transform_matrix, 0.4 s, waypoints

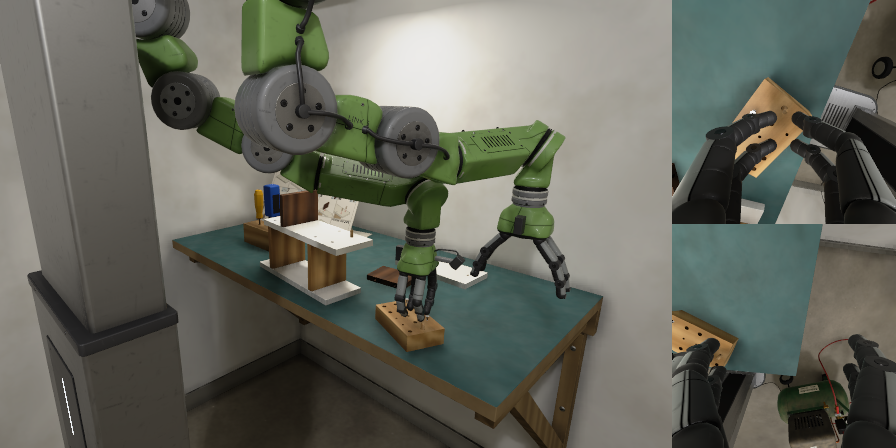R 527 -326 171, 0 0 -100, 14 -99 0, 126, tips 18 -79 144, 18 79 144, -18 79 143, -18 -79 144. L 433 -159 77, -1 0 -100, -97 -25 1, 16, tips 18 16 147, 18 -16 146, -18 -16 146, -18 16 147. Base. Camera -261 -629 503, 67 69 -28, 72 -70 0
right matrix: 0.991 0.136 0.005 0.527 0.136 -0.991 0.005 -0.326 0.005 -0.004 -1.000 0.171; gripper: 0.126; thumb: 0.018 -0.079 0.144; index: 0.018 0.079 0.144; middle: -0.018 0.079 0.143; ring: -0.018 -0.079 0.144
left matrix: 0.247 -0.969 -0.006 0.433 -0.969 -0.247 0.000 -0.159 -0.001 0.005 -1.000 0.077; gripper: 0.016; thumb: 0.018 0.016 0.147; index: 0.018 -0.016 0.146; middle: -0.018 -0.016 0.146; ring: -0.018 0.016 0.147
base: 0.000 0.000 0.000

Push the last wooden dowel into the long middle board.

right matrix: 0.991 0.136 0.004 0.527 0.136 -0.991 0.006 -0.326 0.005 -0.005 -1.000 0.171; thumb: 0.018 -0.079 0.143
left matrix: 0.247 -0.969 0.006 0.432 -0.969 -0.247 -0.006 -0.160 0.007 -0.004 -1.000 0.053
